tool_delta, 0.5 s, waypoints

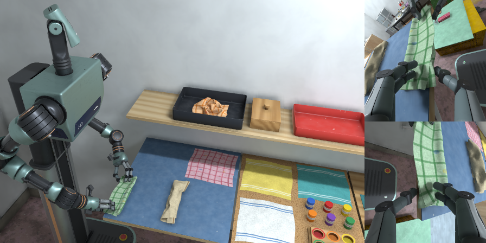R -317 1191 1014, 59 71 39, 80 -56 -19, 33, tips 0 -25 146, 12 24 147, -12 27 146. L -274 1192 1198, 24 56 -79, -78 60 19, 33, tips 0 25 146, 12 -23 147, -12 -27 146. Base. Camera 1975, 1 56 83, 100 -2 0

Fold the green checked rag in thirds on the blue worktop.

R504493494479501487503t500498500i500502500m500498500 L506507494518500518503t500502500i500498500m500502501 B500500500
